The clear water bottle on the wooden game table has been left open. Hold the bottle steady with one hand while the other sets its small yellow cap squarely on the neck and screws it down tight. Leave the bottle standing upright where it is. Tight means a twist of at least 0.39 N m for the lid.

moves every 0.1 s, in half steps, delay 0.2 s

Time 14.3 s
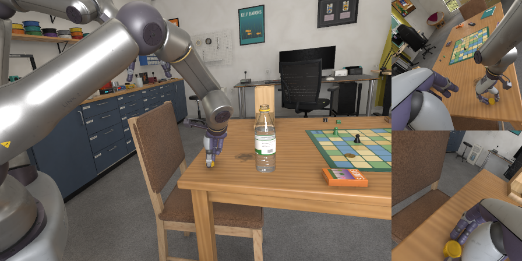C517 R504585436484599503516500599029t517529637i524573638m506574638r489530588 L463506438501600500404501473106t517512636i528385637m505384638r482384634

Rt500502499i500498499m500499499
Rt500507498i500496499m500498499r500500498
Rt501511497i500494498m500497498r500498495
R500500498t501510498 L502502500t500498501i500503501m500503500r500503500
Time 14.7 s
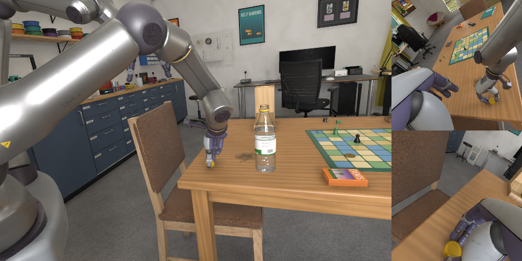C517 R504585436484599503516500599026t516529637i524572638m505572638r489530588 L463506438501600500404501473106t517512636i528385637m505384638r482384634

R498482498502498500500t501509498r500499495 L516508504494496497500t500495501i500505501m500505500r500505500
R500460498504498497500r500499495 L533516508489494493500t500496501m500505500r500505500
R502430496507500493500r500499495 L555526513483490488500t500494500i500504500m500505500r500505500
R505408495507500491500r500499495 L571534517476486485500t500496500i500504500m500505500r500504500
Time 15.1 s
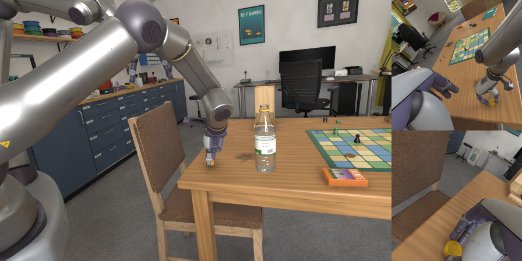C517 R504581436485599505516498599025t517530637i524571638m506572637r489529581 L466508439503600496405502470102t517508637i528390638m506389638r483388634

R511398489507500493500r500499495 L579540516472486484500t500496501i500501500m500501500r500503500
R516398486506502497500r500499495 L577542515472486482500t500492501i500504501m500503500r500502500
R523402481506504501500r500500495 L573542513474486483500t500499500i500499500m500501500
R531406476506504501500 L569542512472486482500t500496500i500502500m500502500
